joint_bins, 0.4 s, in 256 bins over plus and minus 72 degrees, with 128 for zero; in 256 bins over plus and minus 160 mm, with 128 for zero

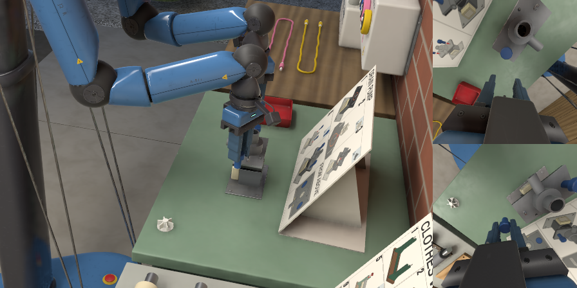R joints -21 11 94 0 -105 -130, 476 -67 982, 0 0 -100, 49 87 0, 24. L joints -12 8 102 0 -110 -54, 467 134 1002, 0 1 -100, -92 -40 0, 40. Torso joints 845. Base. Camera 580 -1199 1717, -12 84 -53, 98 19 8

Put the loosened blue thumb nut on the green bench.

136 119 129 128 136 193 40 120 137 117 129 129 79 108 128 128 128 128
